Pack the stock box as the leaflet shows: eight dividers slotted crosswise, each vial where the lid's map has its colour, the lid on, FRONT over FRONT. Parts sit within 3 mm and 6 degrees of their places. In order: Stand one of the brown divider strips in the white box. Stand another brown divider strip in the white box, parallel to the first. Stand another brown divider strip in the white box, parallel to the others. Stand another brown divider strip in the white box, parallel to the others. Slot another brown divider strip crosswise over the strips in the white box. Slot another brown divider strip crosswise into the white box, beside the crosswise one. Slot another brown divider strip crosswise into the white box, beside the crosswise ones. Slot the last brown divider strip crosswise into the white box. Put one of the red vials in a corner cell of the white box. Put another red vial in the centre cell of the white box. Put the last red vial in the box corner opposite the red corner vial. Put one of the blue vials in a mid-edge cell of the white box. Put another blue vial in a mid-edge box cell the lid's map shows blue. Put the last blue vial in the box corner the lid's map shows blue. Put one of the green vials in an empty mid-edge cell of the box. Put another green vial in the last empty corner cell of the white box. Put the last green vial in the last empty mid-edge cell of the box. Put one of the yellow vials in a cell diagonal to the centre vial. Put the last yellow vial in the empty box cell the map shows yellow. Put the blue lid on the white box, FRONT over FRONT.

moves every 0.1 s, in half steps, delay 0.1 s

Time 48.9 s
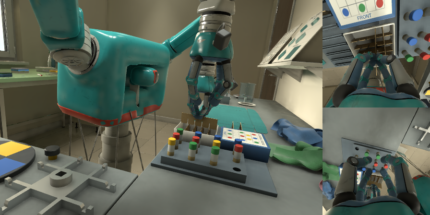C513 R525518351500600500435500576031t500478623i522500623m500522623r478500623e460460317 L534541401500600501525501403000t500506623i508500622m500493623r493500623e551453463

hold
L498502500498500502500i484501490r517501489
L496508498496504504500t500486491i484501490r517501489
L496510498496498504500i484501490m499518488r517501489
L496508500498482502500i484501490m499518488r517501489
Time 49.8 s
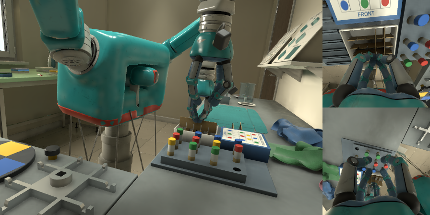C513 R525518351500600500435500576031t500478623i522500623m500522623r478500623e460460317 L533544401497600498540500408000t500506623i508500622m500493623r493500623e552454462

L498510502i484502490m499518488r517502489
L500518500i484502490m499518488r517502489
L500520500i484502490m499519487r517502489
L498520500i484502490m499519488r517502490
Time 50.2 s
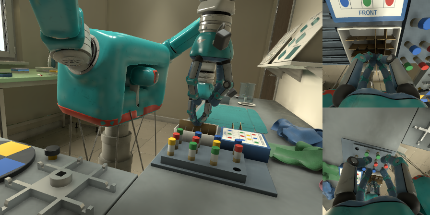C513 R525518351500600500435500576031t500478623i522500623m500522623r478500623e460460317 L534548401497600498541500409000t500506623i508500622m500493623r493500623e552456461

L498514502i484502490m499519488r517502490
Li484502490m499519488r517502490
Li484502490m499519487r517502489
L498498500i484502490m499519487r517502489
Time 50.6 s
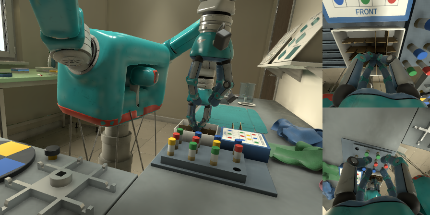C513 R525518351500600500435500576031t500478623i522500623m500522623r478500623e460460317 L533551401497600498541500409000t500506623i508500622m500493623r493500623e552457460

Li484502490m499519487r517502489
Lt500493496i491501495m499510494r509501495
L500498500t500499500i499500500m500500501r500500501
Lt500501500i501500500m500499500r499500500
Lt500502500i503500500m500498500r498500500
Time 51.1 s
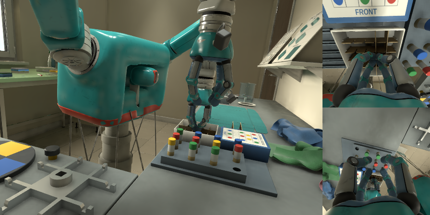C513 R525518351500600500435500576031t500478623i522500623m500522623r478500623e460460317 L533551401497600498541500409003t500508624i509500623m500491624r492500624e552457460

L498498502t500503499i503500499m500497499r497500499
Lt500509499i508500500m500492499r491500499
Lt500510499i510500500m500491499r490500499
Lt500506500i506500501m500494500r493500500
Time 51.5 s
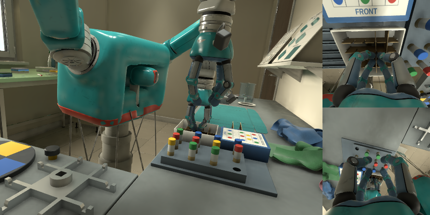C513 R525518351500600500435500576031t500478623i522500623m500522623r478500623e460460317 L533551401497600498541500409017t500516623i516500622m500485622r485500623e552457460

L500488502i502500501r497500501
L502470502
L518464515500510500500i499500500r501500500
L543474533500530500500
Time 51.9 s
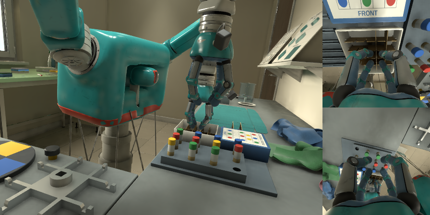C513 R525518351500600500435500576031t500478623i522500623m500522623r478500623e460460317 L535546402498600498539499408022t500518623i518500623m500483623r482500624e553455463

L559486542500550500500
L559494542500564500500e543512549
L551498537500570500500e537514545
L545500533500574500500
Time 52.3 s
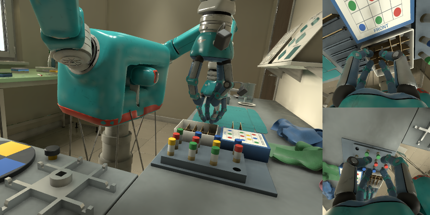C513 R525518351500600500435500576031t500478623i522500623m500522623r478500623e460460317 L549545411497600499490499401022t500518623i518500623m500483623r483500623e562457474

L543500531500574500500
L543500531500574500500
L543500533498574500500
L545500533498574500500
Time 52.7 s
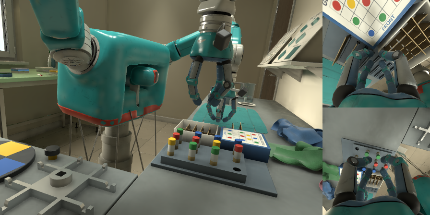C513 R525518351500600500435500576031t500478623i522500623m500522623r478500623e460460317 L558546417497600499445498417022t500518623i518500623m500483623r483500623e569462483

L553500538498574498500e523518547
L561502542500572498500e521518549
L555510540500556500500e519522543
L539520529500528500500e513520528
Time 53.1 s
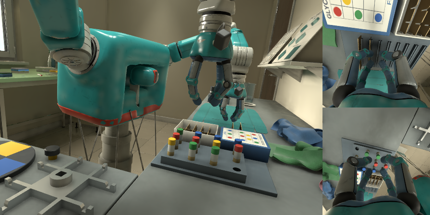C513 R525518351500600500435500576031t500478623i522500623m500522623r478500623e460460317 L570547426498600500412498453022t500518623i518500623m500483623r483500623e574467493

L522518517
L508508506
hold
hold
